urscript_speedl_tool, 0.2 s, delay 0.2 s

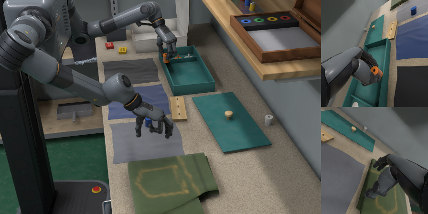R -48 880 1251, 0 100 -1, 100 0 1, 80, tips 17 -2 123, 28 95 125, 6 95 125, -13 40 67. L 2 898 1906, 0 100 0, -70 0 71, 22, tips 16 -26 123, 25 -63 125, 6 -65 124, -14 -43 56. Base. Camera 1805, -1 53 85, 100 3 0

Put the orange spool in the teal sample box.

speedl(in_tool([0.000, 0.000, 0.000, 0.00, 0.00, 0.00]), a=5) # right
rq_move(43) # right
set_thumb([0.000, 0.000, 0.000]) # right
set_index([0.000, 0.000, 0.000]) # right
set_middle([0.000, 0.000, 0.000]) # right
set_ring([0.000, 0.000, 0.000]) # right
speedl(in_tool([-0.206, 0.094, -0.003, 0.00, 0.00, 0.00]), a=5) # left
rq_move(236) # left
set_thumb([0.000, 0.000, 0.000]) # left
set_index([0.000, 0.000, 0.000]) # left
set_middle([0.000, 0.000, 0.000]) # left
set_ring([0.000, 0.000, 0.000]) # left
set_base([0.000, 0.000, 0.00])
